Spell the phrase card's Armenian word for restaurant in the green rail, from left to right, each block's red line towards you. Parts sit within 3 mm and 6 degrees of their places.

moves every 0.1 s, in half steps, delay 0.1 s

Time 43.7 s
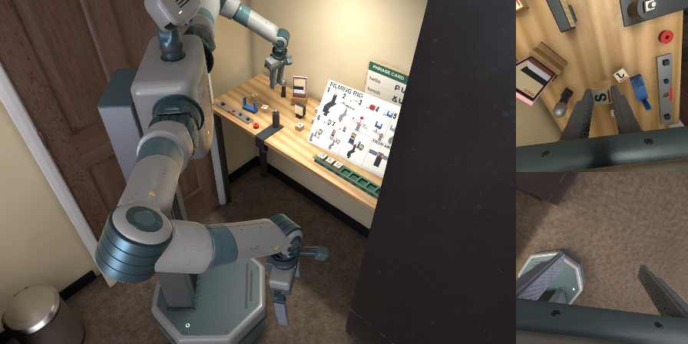C544 R505743377507600498472500404128e439629342 L508775680490598515420500440031e443663672

L567498346499496499500e572548488
L569500348500496500500e588550481
L573498349499496501500e602556472
L573498349499496501500e606558465
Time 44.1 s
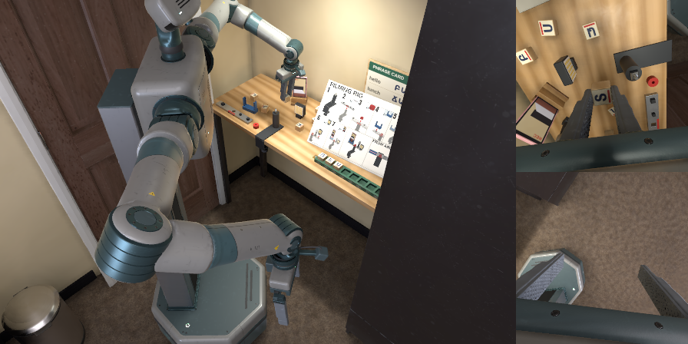C544 R505743377507600498472500404128e439629342 L520775654490598514422501438031e455671670

L575500351499496501500
L576498352500496500500
L579498355500496500500
L580498356499496499500
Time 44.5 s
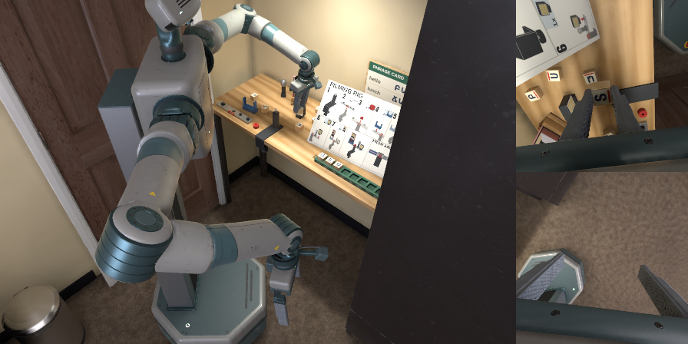C544 R505743377507600498472500404128e439629342 L535775625488598514423500436031e473681663

L583498356499496499500
L586498356499496499500e622540410
L587498358501496499500
L589498359501496499500
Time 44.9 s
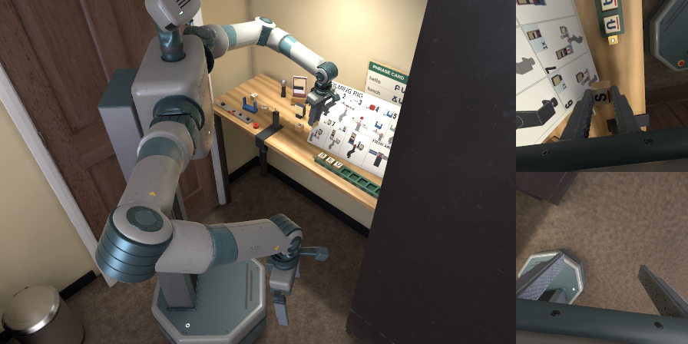C544 R505743377507600498472500404128e439628342 L547775604488598513425499434031e493690651

L589498359
L587500361499498499500
L586512362499498499500
L583528368
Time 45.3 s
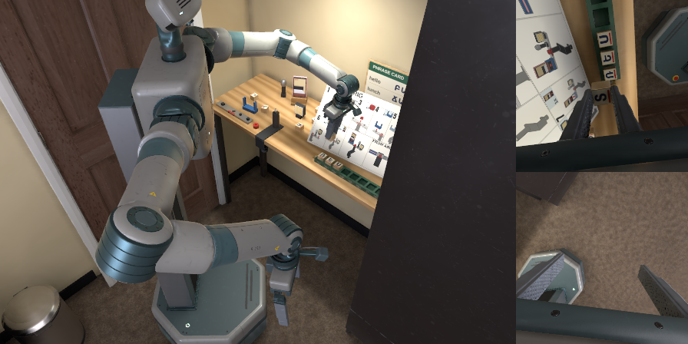C544 R505743377507600498472500404128e439628342 L565775577487598513426499433031e513695632

L571560387500498497500
L557588410500498497500
L534604444e523546410
L519600470499498496500
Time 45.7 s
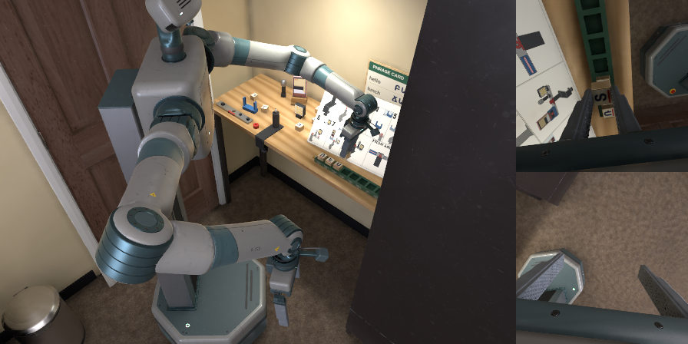C544 R505743377507600498472500404128e439628342 L576784559487598513427499432031e525701609

L506584492
L501562501
L499538504
hold
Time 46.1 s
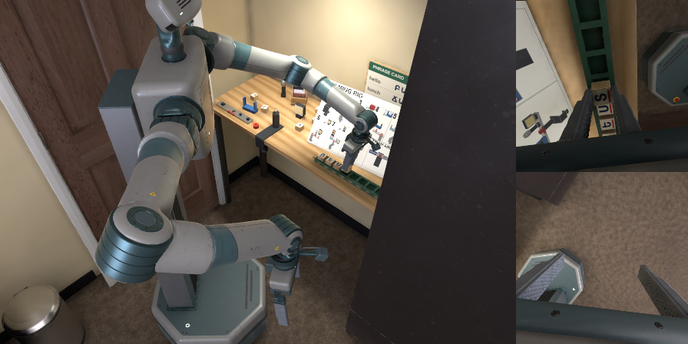C544 R505743377507600498472500404128e439628342 L579800555488599512428500431031e525708601

L499504501
hold
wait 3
L496498504
hold
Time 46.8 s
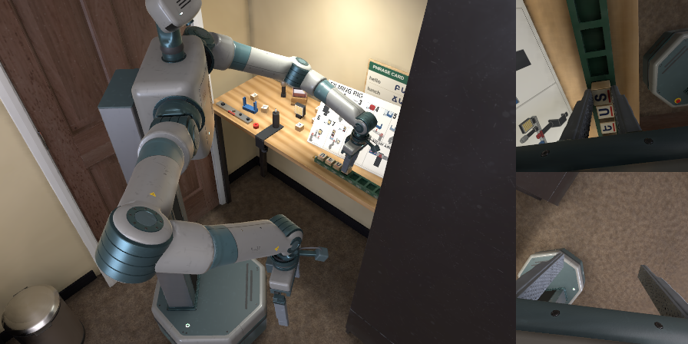C544 R505743377507600498472500404128e439628342 L579801555488599512428500431031e525709600

hold
L497498503
L497498503501500501500
hold
L499498501
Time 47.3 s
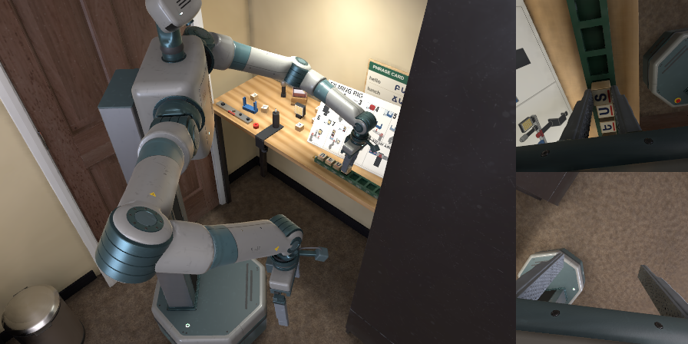C544 R505743377507600498472500404128e439628342 L578801556488599513428500431031e525709601

L499500501
L499502501
L499504501
L497508503
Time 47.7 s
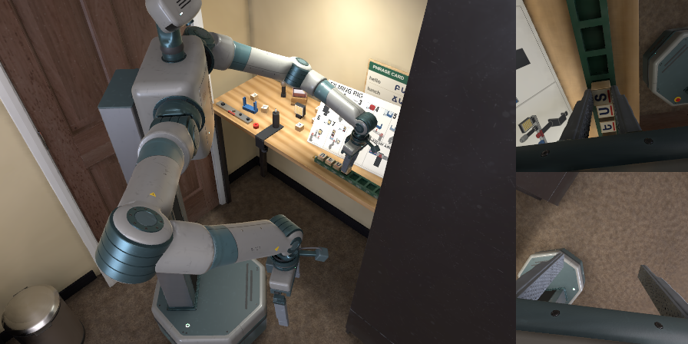C544 R505743377507600498472500404128e439628342 L579801555488598513428500431031e525709600

L497512503
L497514503
L499514501
L499514501
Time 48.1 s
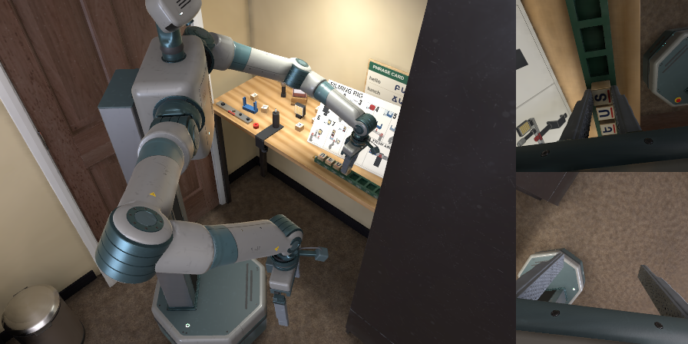C544 R505743377507600498472500404128e439628342 L579803556488598513428500431031e525710599

L499510501
hold
hold
L499500501499500499519
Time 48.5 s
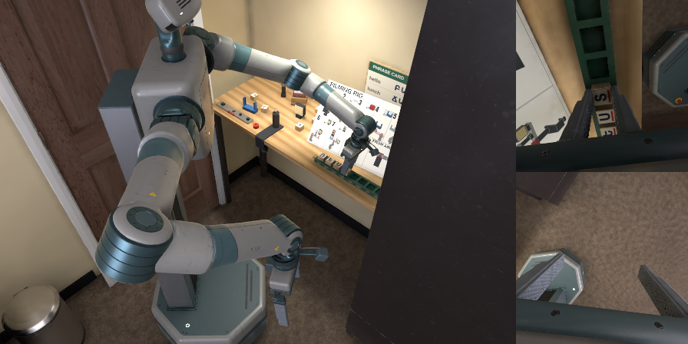C544 R505743377507600498472500404128e439628342 L579805556488598513428500431031e525711598

hold
hold
hold
L497494503
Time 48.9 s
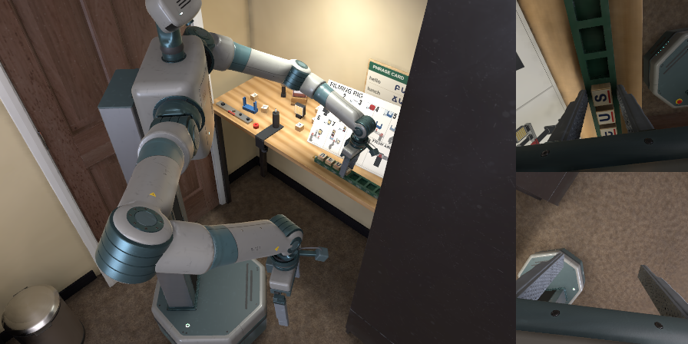C544 R505743377507600498472500404128e439628342 L579806556488598513428500431050e524711599

L497476503
L499452501
L499416501
L497388503499500499500
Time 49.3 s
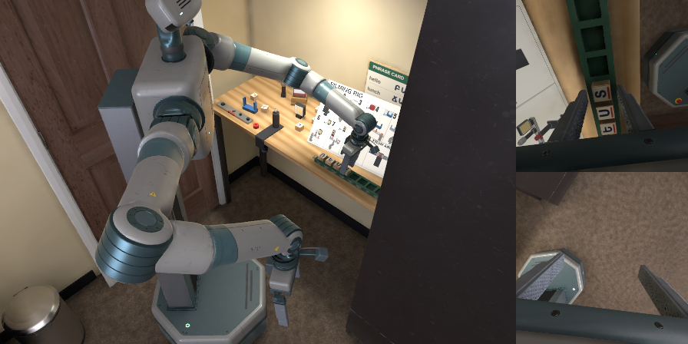C544 R505743377507600498472500404128e439628342 L579803555488599513428500431050e524710600

L497360503496502499500e512434547
L497342503494502497500e512424550
L497332506494504497500e511418548
L496328507493504496500
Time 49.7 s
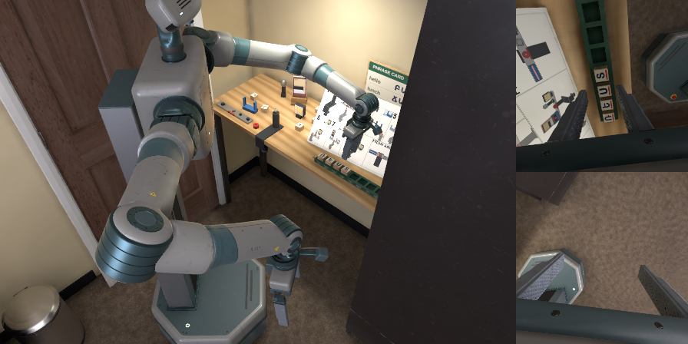C544 R505743377507600498472500404128e439628342 L579781556490599511427500431050e526700608

L496328510493504496500
L494332514493506496500
L490348535493506496500
L484372564492506494500
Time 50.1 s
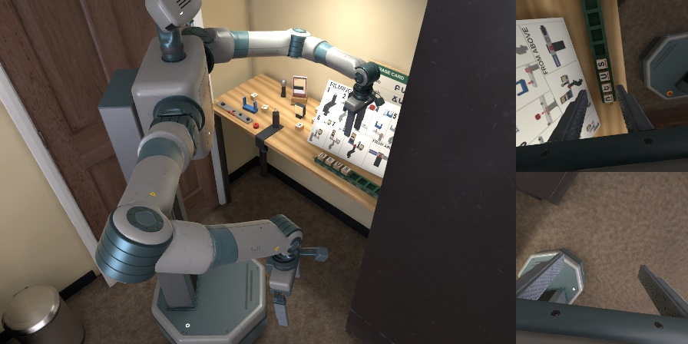C544 R505743377507600498472500404128e439628342 L578749557495600507425501434050e526687616

L474418604492504494500
L465458638490506493500e419474614
L459488661490506493500e397480624
L458498668490506493500
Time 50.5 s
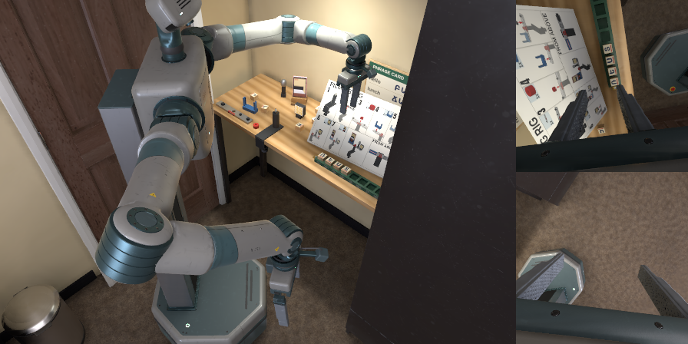C544 R505743377507600498472501404128e439628342 L574736575499600502423501436050e518679631

L458500668490506493500
L459498667490506493500
L461496665490506493500
L461498665490506493500
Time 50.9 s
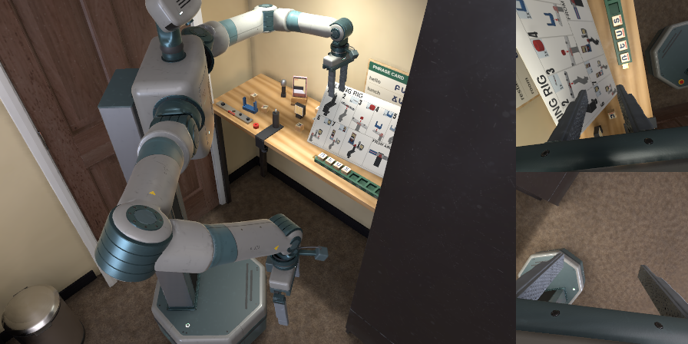C544 R505743377507600498472500404128e439628342 L567736603503600496421500439050e497676651

L459498667490506493500
L459502664490506493500
L461516654492506494500
L467540634492504494500
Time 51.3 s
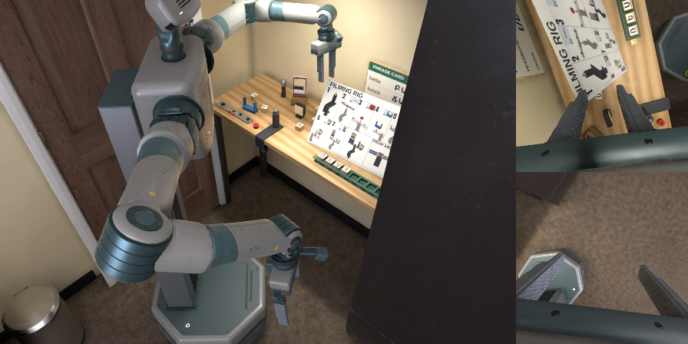C544 R505743377507600498472500404128e439628342 L561736631507599489418500442050e477672663

L475586595492504494500
L485628556493504493500e477518506
L493656524493506493500
L497664511493504493500
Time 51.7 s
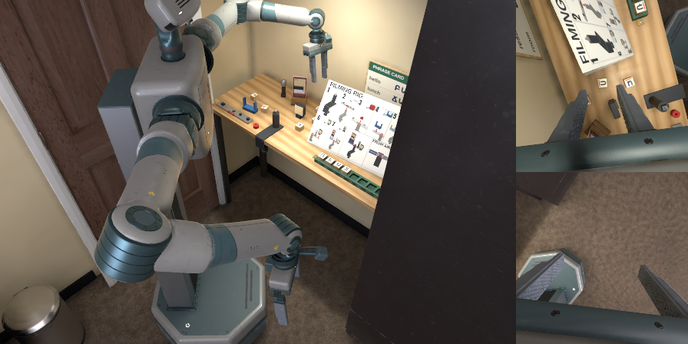C544 R505743377507600498472500404128e439629342 L557751647510598484417499445050e467672667

L496662504494504494500
L496656504496502496500
L497638500496502496500
L497616500496502496500
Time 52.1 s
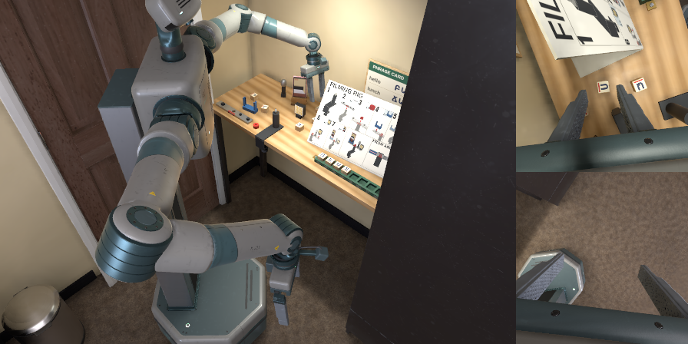C544 R505743377507600498472500404128e439629342 L557779648512597480415499447050e469681665

L499588499
L497564497
L499536499e513516490
hold
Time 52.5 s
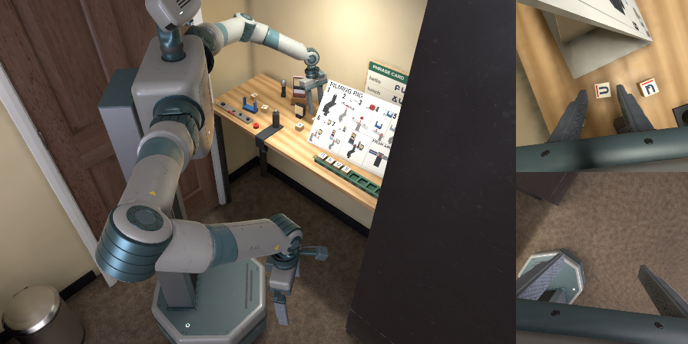C544 R505743377507600498472500404128e439628342 L557794648513597478415499447050e472689661

hold
hold
L499498499
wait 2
L499498499
L499498496
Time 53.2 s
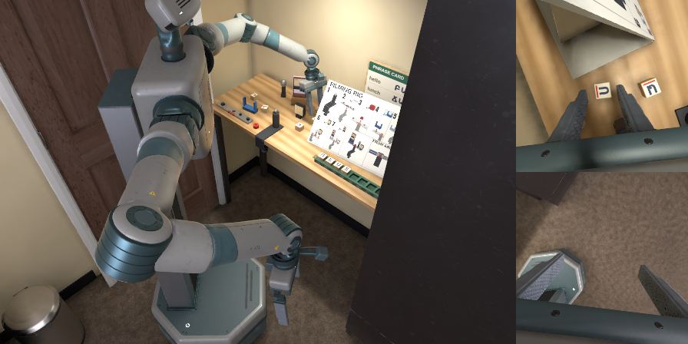C544 R505743377507600498472500404128e439628342 L557796648513597478415500447050e473690661

hold
hold
hold
L499514499
L499532499
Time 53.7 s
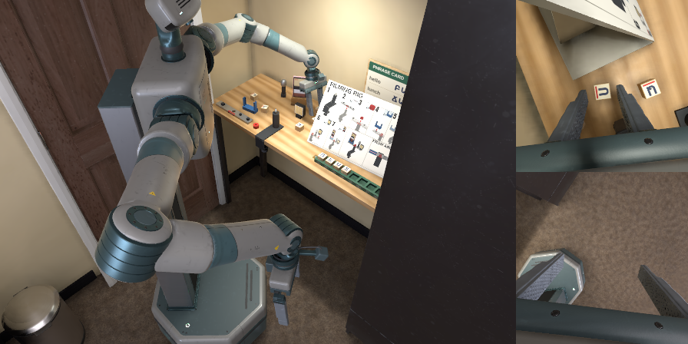C544 R505743377507600498472500404128e439628342 L557796647513597478415500447050e473690661

L497546500
L499550501
L499542501
L499530499
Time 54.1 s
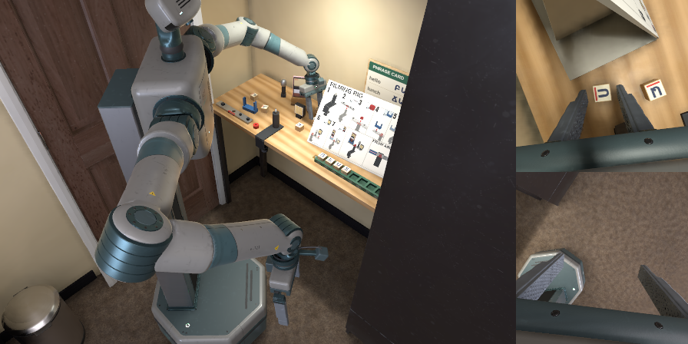C544 R505743377507600498472500404128e439628342 L557802647513597478415500447050e474694659

L497518500
L497508500501500499460
L497502500500500500460
L499500499500500500460
